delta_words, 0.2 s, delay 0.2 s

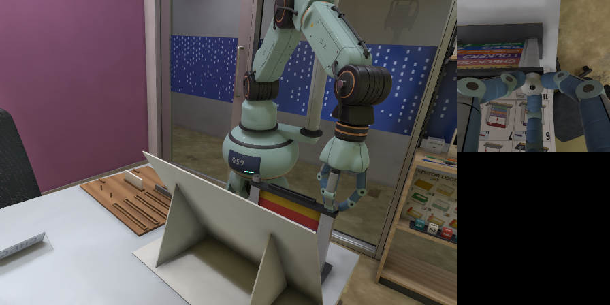R 249 291 522, -1 100 0, 34 0 -94, 17, tips 0 -19 146, 13 9 146, -12 8 146. Base. Camera 491, 2 34 94, 100 -7 0

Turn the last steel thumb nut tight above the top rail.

R up 1 away 2 cw 52 close 15t500518490i477484483m524484483 B500500500
